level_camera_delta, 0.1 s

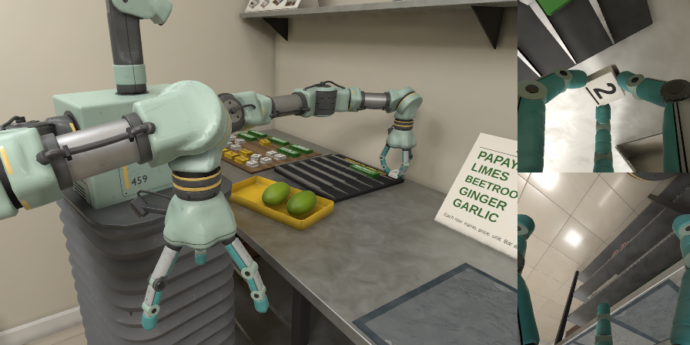R -76 334 420, 0 100 0, 74 0 67, 142, tips 0 -82 147, 71 41 147, -71 41 147. L 471 451 1185, 1 100 0, 84 -1 54, 37, tips 0 24 146, 24 -14 146, -23 -14 146. Base. Camera 523, 0 36 93, 100 0 0

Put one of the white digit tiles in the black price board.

R500500500 L498524505500500500485t500496499i487504496m514504496 B500500500
